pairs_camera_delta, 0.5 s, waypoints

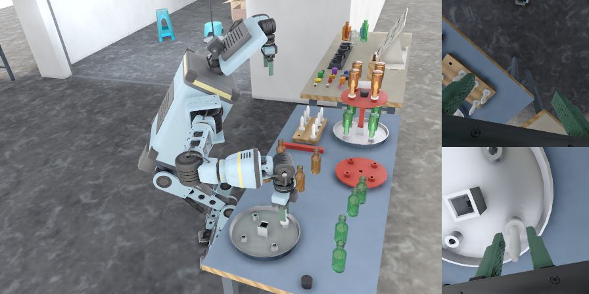R 224 236 1304, 11 83 54, 46 -53 72, 32. L 237 -391 1852, 11 83 54, -10 -53 84, 110. Base. Camera 995, -11 -83 -54

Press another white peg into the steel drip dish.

R: position x=+6 y=-100 z=-15 rotation rx=+0.0 ry=-0.2 rz=-0.2 | L: position x=+0 y=+0 z=+0 | base forward=+0 left=+0 turn_left=+0.0
